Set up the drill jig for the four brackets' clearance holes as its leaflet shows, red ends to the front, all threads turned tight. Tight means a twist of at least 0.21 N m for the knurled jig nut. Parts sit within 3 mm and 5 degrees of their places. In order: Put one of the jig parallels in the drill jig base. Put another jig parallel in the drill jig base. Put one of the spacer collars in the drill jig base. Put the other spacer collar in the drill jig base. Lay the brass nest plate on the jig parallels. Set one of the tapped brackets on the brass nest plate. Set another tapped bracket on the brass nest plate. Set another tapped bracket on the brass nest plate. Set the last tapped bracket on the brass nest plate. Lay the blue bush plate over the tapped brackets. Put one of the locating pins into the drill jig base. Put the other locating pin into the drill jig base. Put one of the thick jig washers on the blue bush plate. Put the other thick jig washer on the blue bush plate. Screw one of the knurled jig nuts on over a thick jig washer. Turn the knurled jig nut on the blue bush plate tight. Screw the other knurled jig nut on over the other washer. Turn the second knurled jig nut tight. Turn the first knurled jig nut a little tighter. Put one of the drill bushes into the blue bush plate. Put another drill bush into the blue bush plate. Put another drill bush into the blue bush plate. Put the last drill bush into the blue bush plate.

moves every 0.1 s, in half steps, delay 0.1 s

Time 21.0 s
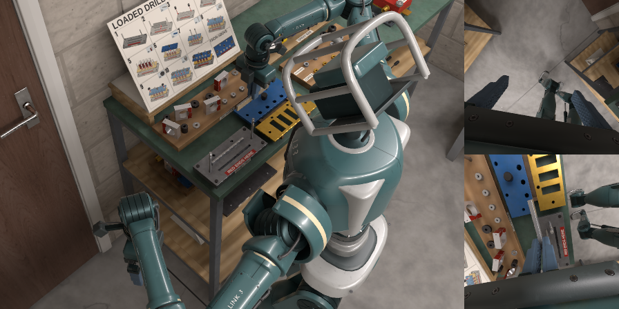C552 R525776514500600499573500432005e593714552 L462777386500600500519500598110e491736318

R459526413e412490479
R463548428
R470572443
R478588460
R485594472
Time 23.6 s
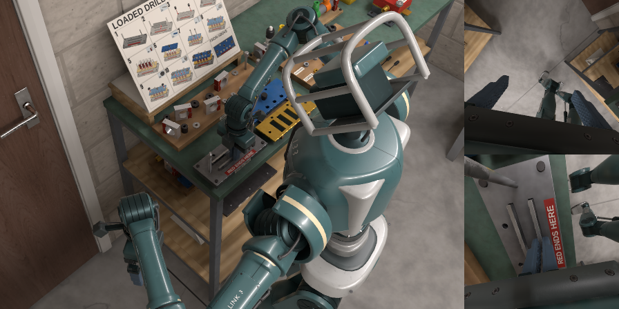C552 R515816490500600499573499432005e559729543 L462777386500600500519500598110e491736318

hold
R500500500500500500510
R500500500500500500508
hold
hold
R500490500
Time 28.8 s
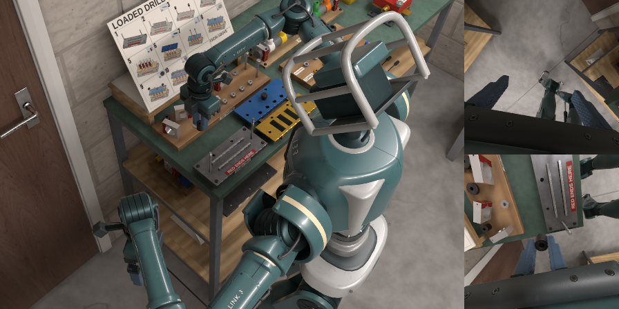C552 R490781488500600500573500432021e550713534 L462777385500600500519500598110e491736318

R533522437
R520526460
R510524481
R505514492e496502498
Re498498498
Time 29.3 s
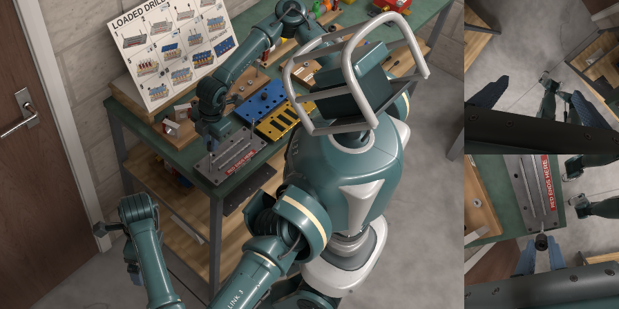C552 R497786476500600499573500432021e546714531 L462777386500600500519500598110e491736318

hold
hold
hold
R498504500
R498510500
R498512500
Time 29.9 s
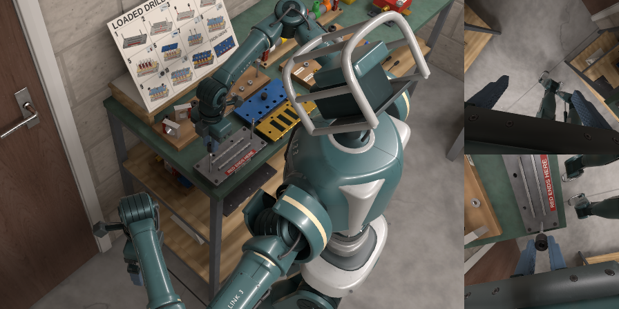C552 R496787476500600499573500432021e546714531 L462777385500600500519500598110e491736318

R498510500
R500510500
R500510500
R500510500
R500510500
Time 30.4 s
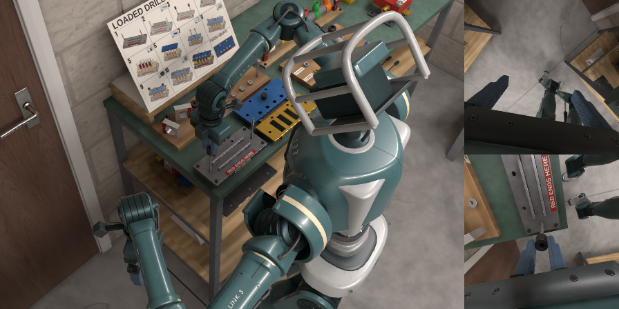C552 R496790476500600499573500432021e545716530 L462777385500600500519500598110e491736318

hold
hold
hold
R500512500
R500528500
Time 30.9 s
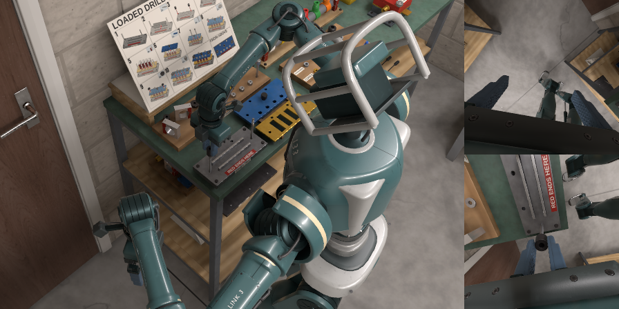C552 R496791476500600499573500432021e545717530 L462777385500600500519500598110e491736318

R500544500
R498554500500500502500
R500560500
R500558500e490526495
R498550500e491520493
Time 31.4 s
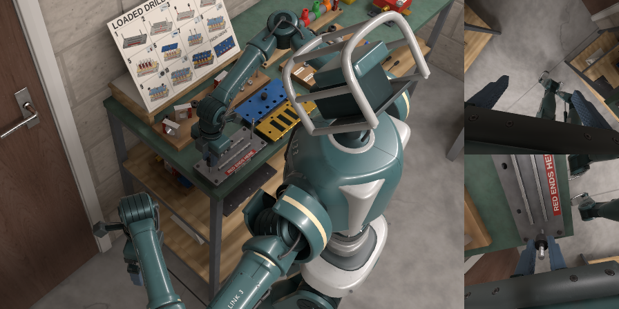C552 R496805476499600499573500432021e543723530 L462777386500600500519500598110e491736318

R498540498
R498524500
R498512500
hold
hold
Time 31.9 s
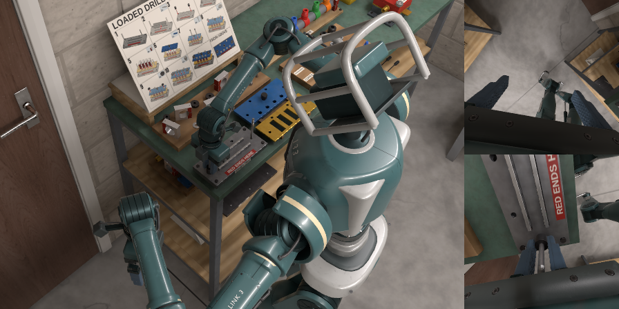C552 R496813476499600499573500432021e542728529 L462777386500600500519500598110e491736318

R498500500
hold
R498500500500500500510
R498500500500500500508
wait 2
R502496500
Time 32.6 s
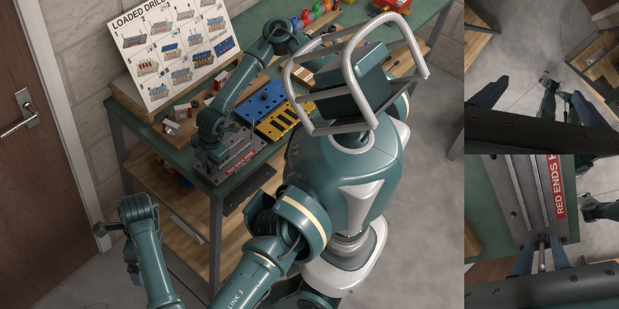C552 R496813476500600499573500432029e541728529 L462777385500600500519500598110e491736318

R502478500
R500454502
R500426504
R499408508500498500500
R501412510500486500500
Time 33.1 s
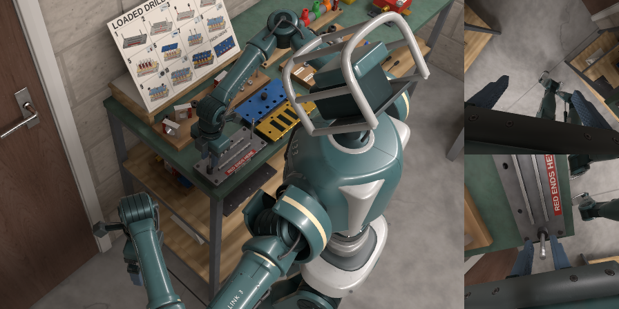C552 R496801477499600499573500432029e543723530 L462777386500600500519500598110e491736318

R501428514500474500500
R498440520500466498500
R495448526500464498505
R495456532500462500500
R494464542500462500500
